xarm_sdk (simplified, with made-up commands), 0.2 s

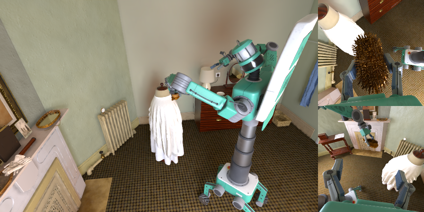R 414 -163 704, 44 78 -46, 78 -58 -25, 116. L 593 147 529, 18 -50 -85, -94 -34 0, 64. Base. Camera -271 1205 1236, 62 -60 -51, -73 -68 -8
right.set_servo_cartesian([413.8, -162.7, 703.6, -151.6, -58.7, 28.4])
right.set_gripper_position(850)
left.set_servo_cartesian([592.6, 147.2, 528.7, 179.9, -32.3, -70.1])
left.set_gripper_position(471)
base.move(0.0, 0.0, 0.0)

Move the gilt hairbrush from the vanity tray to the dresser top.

right.set_servo_cartesian([414.4, -165.1, 703.0, -151.6, -58.6, 28.4])
left.set_servo_cartesian([593.2, 145.1, 528.9, 179.9, -32.2, -70.1])
left.set_gripper_position(400)
base.move(14.6, -26.7, -1.4)
